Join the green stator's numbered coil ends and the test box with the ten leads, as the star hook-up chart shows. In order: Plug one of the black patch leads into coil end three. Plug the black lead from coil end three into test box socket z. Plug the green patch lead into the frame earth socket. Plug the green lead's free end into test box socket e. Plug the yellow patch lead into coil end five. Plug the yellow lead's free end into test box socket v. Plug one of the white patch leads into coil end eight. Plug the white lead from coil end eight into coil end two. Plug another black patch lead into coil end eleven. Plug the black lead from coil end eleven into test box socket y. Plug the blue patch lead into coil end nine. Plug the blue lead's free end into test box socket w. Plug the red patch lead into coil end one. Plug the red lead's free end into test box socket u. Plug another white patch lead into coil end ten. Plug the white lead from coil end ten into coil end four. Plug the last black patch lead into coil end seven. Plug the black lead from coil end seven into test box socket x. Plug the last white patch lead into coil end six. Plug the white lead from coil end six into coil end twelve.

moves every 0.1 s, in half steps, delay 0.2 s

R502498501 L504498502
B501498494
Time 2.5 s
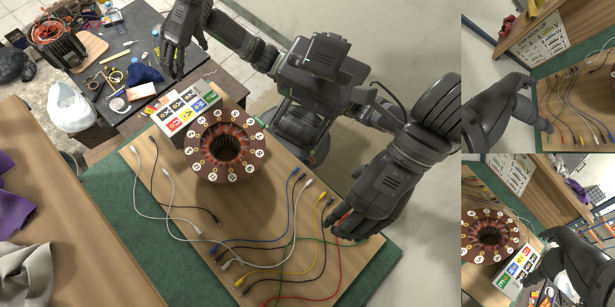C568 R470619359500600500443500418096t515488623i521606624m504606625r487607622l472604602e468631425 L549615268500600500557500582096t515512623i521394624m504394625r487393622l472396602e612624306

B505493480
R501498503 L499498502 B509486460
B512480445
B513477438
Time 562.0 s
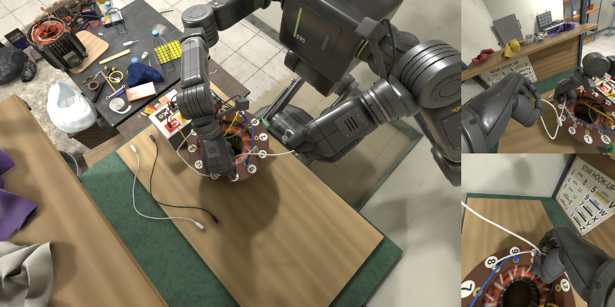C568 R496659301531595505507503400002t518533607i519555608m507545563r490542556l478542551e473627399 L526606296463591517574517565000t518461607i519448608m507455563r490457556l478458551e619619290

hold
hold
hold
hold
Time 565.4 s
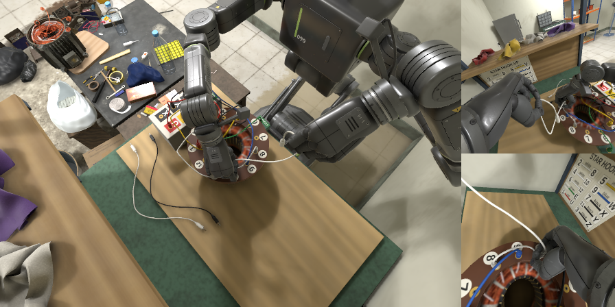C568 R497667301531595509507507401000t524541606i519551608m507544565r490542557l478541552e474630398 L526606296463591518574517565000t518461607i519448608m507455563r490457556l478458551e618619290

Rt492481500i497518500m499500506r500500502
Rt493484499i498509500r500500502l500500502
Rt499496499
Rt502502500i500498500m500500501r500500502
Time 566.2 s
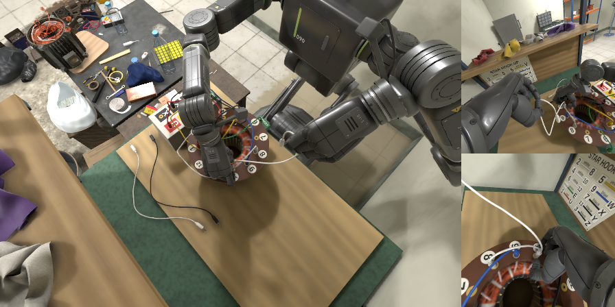C568 R495668301531595509507507400016t517525606i517568607m506543575r490541564l478539559e474630398 L526606296463591518574517565000t518461607i519448608m507455563r490457556l478458551e619619290

R469476504493490496500
R470476502493490496500
R472476501493492496500
R477478501495492497500
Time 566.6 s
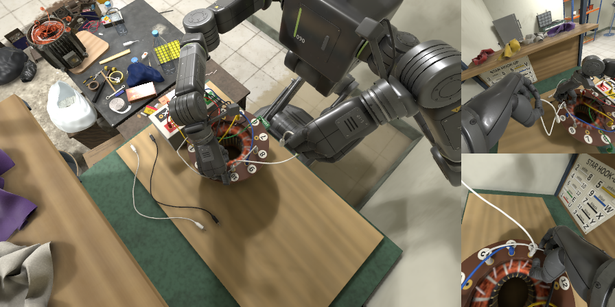C568 R491664301532594507512504401015t517526606i517568607m506543575r490540566l479539560e474630398 L526606296463591518574517565000t518461607i519448608m507455563r490457556l478458551e619619290

hold
hold
R500498504
hold
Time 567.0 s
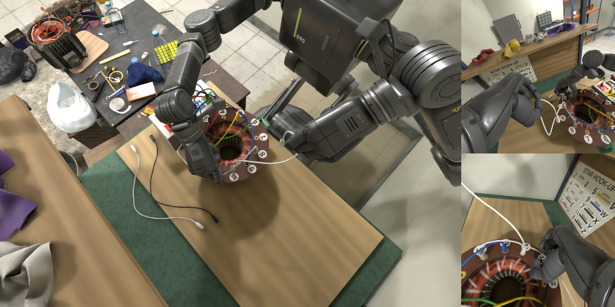C568 R487661301534594506517500401015t517526606i517568607m506543574r490540566l478539560e475629397 L526606296463591518574517565000t518461607i519448608m507455563r490457556l478458551e619619290

hold
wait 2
R498498504
hold
hold
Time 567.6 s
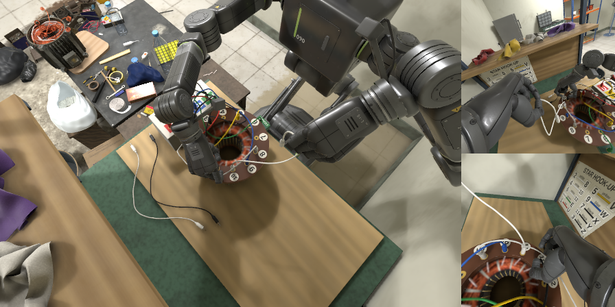C568 R486661301534594506517500401015t517526606i517568607m506543575r490540566l478539560e475629397 L526606296463591518574517565000t518461607i519448608m507455563r490457556l478458551e619619290

hold
R522510500498500508500
R543518500498500512500
R550516504497500510500t501503499i501497499m500500499l500500499
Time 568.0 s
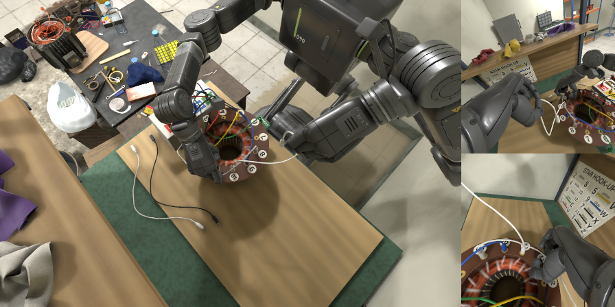C568 R487662301532595506517500401015t517526606i517568607m506543574r490540566l478539560e475629398 L526606296463591518574517565000t518461607i519448608m507455563r490457556l478458551e619619290

R539504507t500501500i500499500m500501500l501500500
R523500508499500502500t501505499i501496499m500500499r500500499l501500499
Rt500500501i500500501m500500501r500500501l501500500e500492500
R501498503t500499501
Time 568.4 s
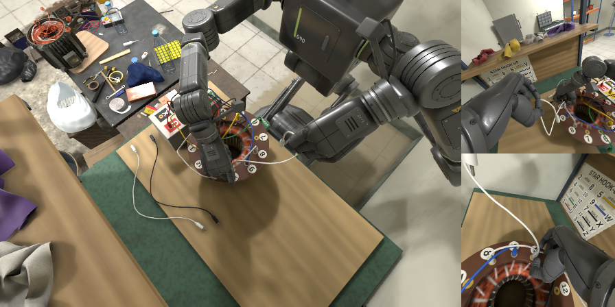C568 R495664301527596504517500401012t517528606i518566607m506544574r490540566l479539559e473631399 L526606296463591518574517565000t518461607i519448608m507455563r490457556l478458551e619619290

Rr500500501
hold
Rt500502500i500497500
Rt500505500i500495500
Ri500495500
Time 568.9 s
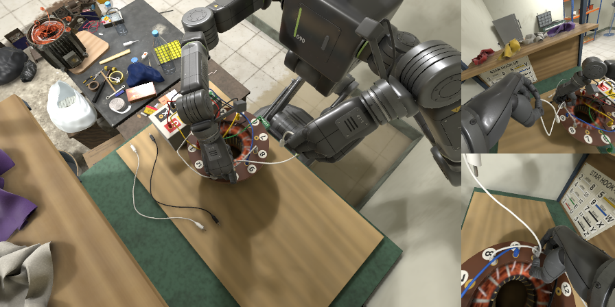C568 R495664301527596505517500401012t517527606i518566608m506543575r490540566l479539559e473630399 L526606296463591518574517565000t518461607i519448608m507455563r490457556l478458551e619619290

Ri500495500
Rt500502500i501495500
Ri501495500
Rt500502500i501495500
